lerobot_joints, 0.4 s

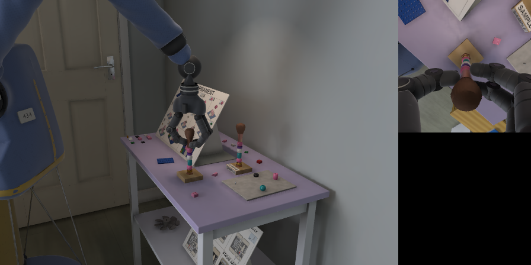R joints 141 9 -140 111 -37 36 -160, 694 -11 120, -1 0 -100, 97 -24 -1, 13, tips 0 -19 158, 15 17 160, -15 17 160. Torso joints 455. Base. Camera 821 -1088 508, -8 95 -30, 100 9 0
{"j1.pos": 141.3, "j2.pos": 8.7, "j3.pos": -139.6, "j4.pos": 111.0, "j5.pos": -37.5, "j6.pos": 35.6, "j7.pos": -159.7, "grip.pos": 8, "thumb_x.pos": 0.0, "thumb_y.pos": -18.5, "thumb_z.pos": 158.2, "index_x.pos": 15.2, "index_y.pos": 16.6, "index_z.pos": 160.0, "middle_x.pos": -15.2, "middle_y.pos": 16.9, "middle_z.pos": 159.9, "t1.pos": 455.0, "forward.pos": 0.0, "left.pos": 0.0, "turn_left.pos": 0.0}

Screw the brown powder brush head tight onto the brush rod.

{"j1.pos": 141.2, "j2.pos": 8.7, "j3.pos": -139.6, "j4.pos": 111.0, "j5.pos": -37.5, "j6.pos": 35.5, "j7.pos": -159.6, "grip.pos": 2, "thumb_x.pos": 0.0, "thumb_y.pos": -16.1, "thumb_z.pos": 158.3, "index_x.pos": 15.2, "index_y.pos": 8.8, "index_z.pos": 160.1, "middle_x.pos": -15.2, "middle_y.pos": 12.2, "middle_z.pos": 160.1, "t1.pos": 455.0, "forward.pos": 0.0, "left.pos": 0.0, "turn_left.pos": 0.0}
